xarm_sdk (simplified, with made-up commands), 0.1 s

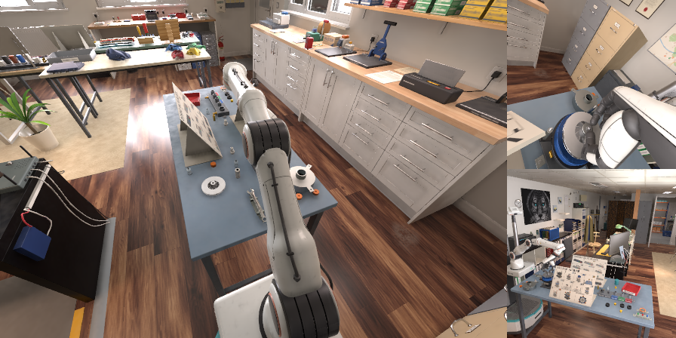R 657 -188 156, 0 -1 -100, -85 -52 0, 5, tips 24 48 154, 25 85 157, 9 62 105, -14 57 94, -31 56 84. Base. Head -22 45. Camera 19 125 689, 66 -27 -71, -37 -93 0
arm.set_servo_cartesian([657.3, -188.1, 156.3, 179.7, -0.4, -58.4])
arm.set_gripper_position(29)
arm.move_thumb(24.2, 47.8, 154.4)
arm.move_index(25.1, 85.4, 156.9)
arm.move_middle(9.3, 62.1, 104.9)
arm.move_ring(-13.9, 56.7, 93.8)
arm.move_little(-30.6, 55.7, 84.4)
base.move(0.0, 0.0, 0.0)
head.move(-22.0, 44.8)

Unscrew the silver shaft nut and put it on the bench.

arm.set_servo_cartesian([656.9, -188.3, 155.8, 179.8, 0.0, -58.3])
arm.set_gripper_position(24)
arm.move_thumb(24.1, 49.3, 154.3)
arm.move_index(25.0, 83.7, 156.8)
arm.move_middle(9.1, 61.8, 104.5)
arm.move_ring(-13.9, 56.8, 93.2)
arm.move_little(-30.3, 55.8, 84.3)
base.move(0.0, 0.1, 0.0)
